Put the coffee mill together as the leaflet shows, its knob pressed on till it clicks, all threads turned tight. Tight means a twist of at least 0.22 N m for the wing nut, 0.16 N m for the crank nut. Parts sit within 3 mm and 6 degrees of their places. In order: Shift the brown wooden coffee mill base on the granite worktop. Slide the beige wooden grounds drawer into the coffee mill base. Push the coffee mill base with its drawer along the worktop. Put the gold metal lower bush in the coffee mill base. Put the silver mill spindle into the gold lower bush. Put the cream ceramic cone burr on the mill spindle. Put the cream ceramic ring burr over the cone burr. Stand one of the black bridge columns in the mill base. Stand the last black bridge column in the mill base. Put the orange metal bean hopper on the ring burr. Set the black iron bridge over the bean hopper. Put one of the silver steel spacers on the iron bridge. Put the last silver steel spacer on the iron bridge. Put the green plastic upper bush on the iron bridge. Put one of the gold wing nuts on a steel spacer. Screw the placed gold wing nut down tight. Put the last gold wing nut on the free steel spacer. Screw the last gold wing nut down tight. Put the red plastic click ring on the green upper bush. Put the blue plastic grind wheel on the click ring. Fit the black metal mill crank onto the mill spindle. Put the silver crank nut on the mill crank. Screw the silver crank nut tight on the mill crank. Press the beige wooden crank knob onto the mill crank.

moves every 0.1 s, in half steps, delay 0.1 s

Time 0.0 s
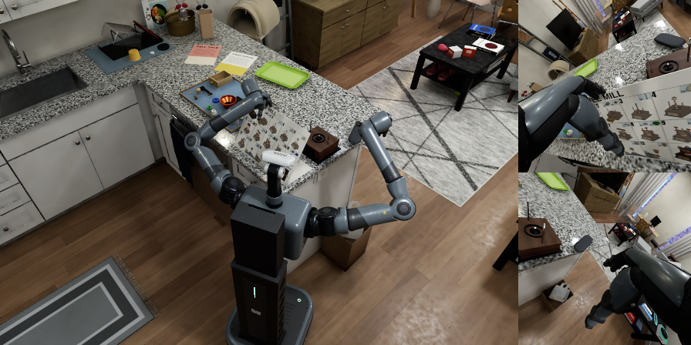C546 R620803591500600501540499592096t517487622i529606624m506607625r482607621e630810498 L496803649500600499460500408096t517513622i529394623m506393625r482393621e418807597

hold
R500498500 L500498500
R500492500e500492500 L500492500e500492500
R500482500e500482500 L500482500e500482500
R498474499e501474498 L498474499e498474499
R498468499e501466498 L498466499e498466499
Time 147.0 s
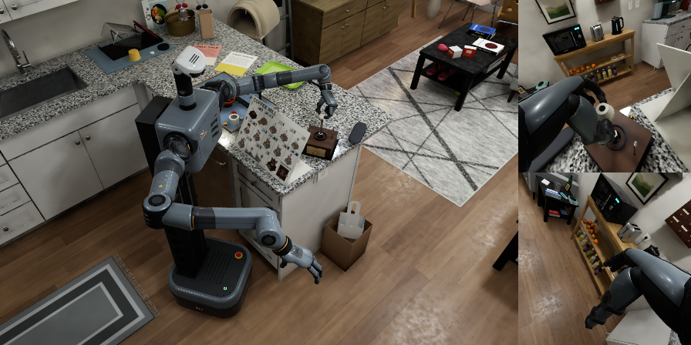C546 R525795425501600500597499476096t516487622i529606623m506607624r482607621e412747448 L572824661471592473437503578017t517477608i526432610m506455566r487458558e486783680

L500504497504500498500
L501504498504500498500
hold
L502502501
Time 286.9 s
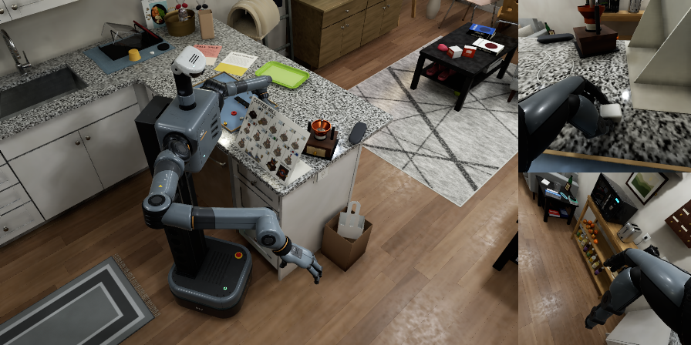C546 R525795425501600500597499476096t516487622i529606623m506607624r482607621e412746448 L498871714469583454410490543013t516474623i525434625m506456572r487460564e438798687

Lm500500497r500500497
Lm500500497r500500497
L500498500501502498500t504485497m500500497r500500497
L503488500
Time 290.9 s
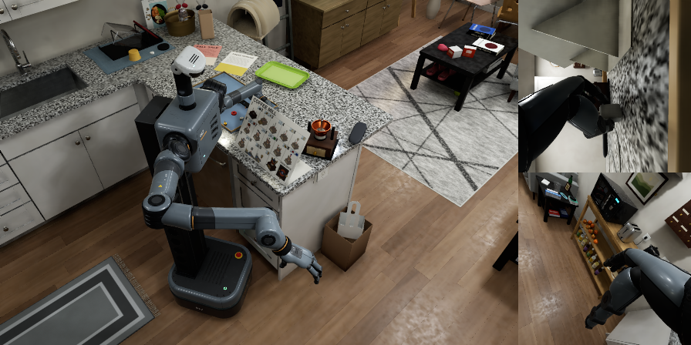C546 R525795425501600500597499476096t516487622i529606623m506607624r482607621e412746448 L519866709579560487496525597012t516473623i525434624m506455564r486457557e433812674

L500506500r500500499
L498504499500496500500m500500499
L500504500
L500504500t507473491i498526490
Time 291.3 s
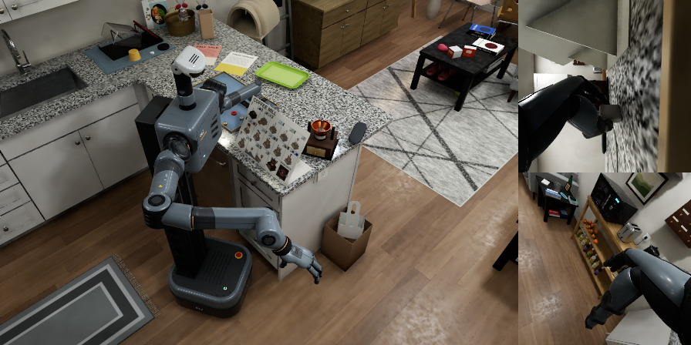C546 R525795425501600500597499476096t516487622i529606623m506607624r482607621e412746448 L519867709579560490493525596011t514473623i525435624m506455564r486457556e432813673

Lt502491498i499509498m500500501
Lt500501500i500499500m500500501
Lt500501500
Lt500502500i500499500
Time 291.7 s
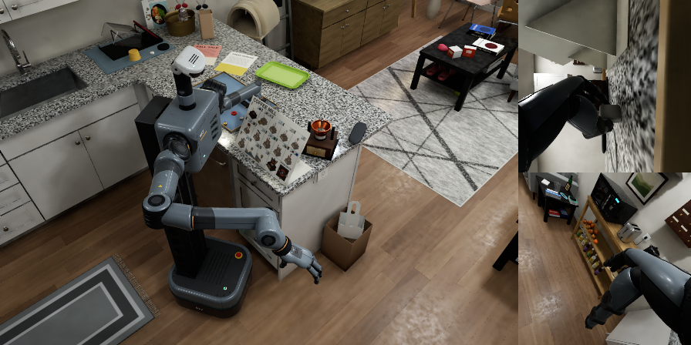C546 R525795425501600500597499476096t516487622i529606623m506607624r482607621e412746448 L519867709579560490493525596014t514475623i525433625m506455564r486457556e432813673

Lt500502500i500498500
Lt501507500i501495500m500500502r500501502
Lt502511500i501488500m500501505r500501505
Lt502512500i501488500m500500506r500501505
Lt502508500i501493500m500500506r500501505
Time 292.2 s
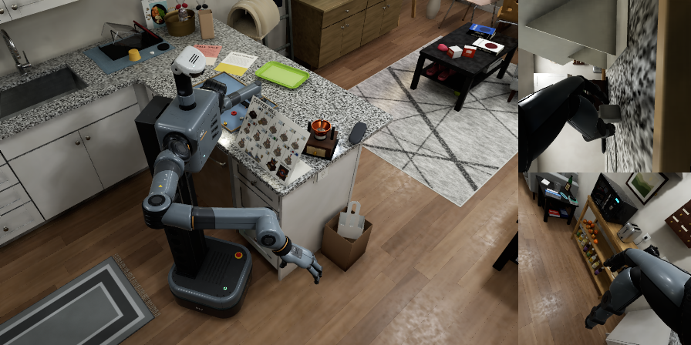C546 R525795425501600500597499476096t516487622i529606623m506607624r482607621e412746448 L519868709579560490493525596027t515483623i526424625m506456568r487458560e432813673

Lm500500505r500501505
Lt501501500m500501504r500501505
hold
hold
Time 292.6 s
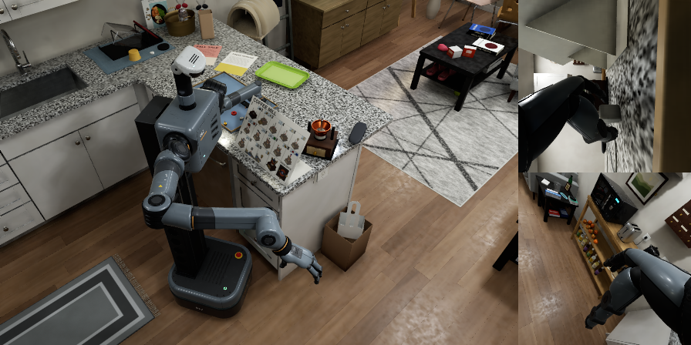C546 R525795425501600500597499476096t516487622i529606623m506607624r482607621e412746448 L519868709579560490493525596034t517489623i527419625m506456574r487459566e432813673

L490494500500498500500e483496502
L480486502
L465474505
L458462504
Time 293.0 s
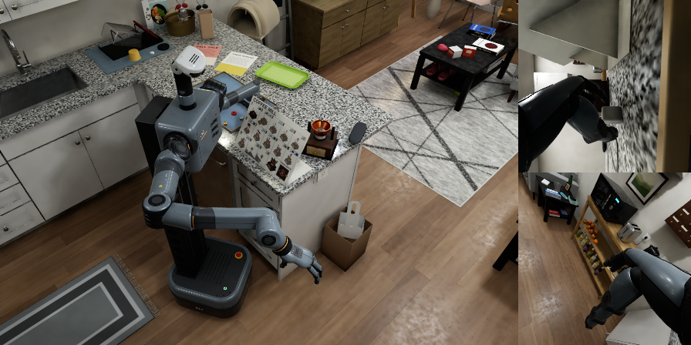C546 R525795425501600500597499476096t516487622i529606623m506607624r482607621e412746448 L516865710579560491492525596034t517489623i527419625m506456574r487460567e429812673

L461448504
L469442503
L479446504
L489460501
